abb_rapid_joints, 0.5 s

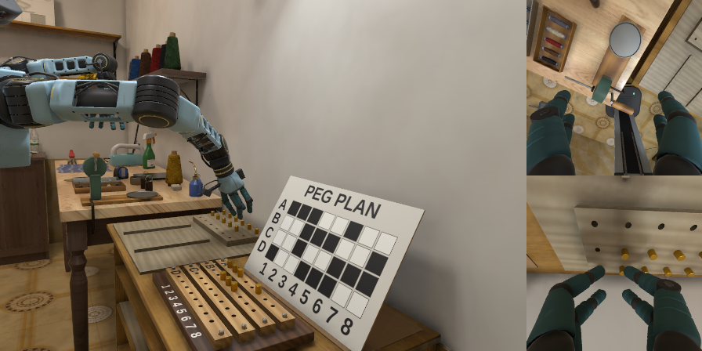R joints 101 66 -123 89 -108 51 146, 568 -446 98, 40 -18 -90, 40 91 0, 23, tips 19 -19 131, 19 20 131, -19 19 131, -19 -20 131. L joints 117 31 -97 88 -67 97 -32, 480 111 339, 0 0 -100, 0 -100 0, 112, tips 19 66 131, 19 -66 131, -19 -66 131, -19 66 131. Torso joints 663. Base. Camera -326 -1101 383, 83 54 -15, 55 -84 4
T_ROB_R: MoveAbsJ [101.0,66.2,-122.6,88.8,-107.9,51.0,146.3], vmax, fine, tool0;
T_ROB_R: g_MoveTo 23.4;
T_ROB_R: Set_thumb [18.9,-19.5,130.7];
T_ROB_R: Set_index [18.6,20.1,131.0];
T_ROB_R: Set_middle [-18.6,19.2,130.9];
T_ROB_R: Set_ring [-18.6,-19.7,131.0];
T_ROB_L: MoveAbsJ [117.1,30.6,-97.4,88.5,-67.0,97.2,-32.2], vmax, fine, tool0;
T_ROB_L: g_MoveTo 111.7;
T_ROB_L: Set_thumb [18.6,66.1,131.0];
T_ROB_L: Set_index [18.6,-66.1,131.1];
T_ROB_L: Set_middle [-18.6,-66.1,131.0];
T_ROB_L: Set_ring [-18.6,66.1,131.0];
Set_torso [662.9];
Set_base [0.0,0.0,0.0];

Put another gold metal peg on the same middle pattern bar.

T_ROB_R: MoveAbsJ [97.0,61.1,-122.4,83.4,-106.3,46.5,144.0], vmax, fine, tool0;
T_ROB_R: g_MoveTo 23.3;
T_ROB_R: Set_thumb [18.9,-19.8,130.8];
T_ROB_R: Set_index [18.6,20.8,131.0];
T_ROB_R: Set_middle [-18.6,19.2,130.6];
T_ROB_R: Set_ring [-18.6,-19.5,131.0];
T_ROB_L: MoveAbsJ [117.1,30.6,-97.4,88.5,-67.0,97.3,-32.2], vmax, fine, tool0;
Set_base [-0.2,-0.1,0.0];
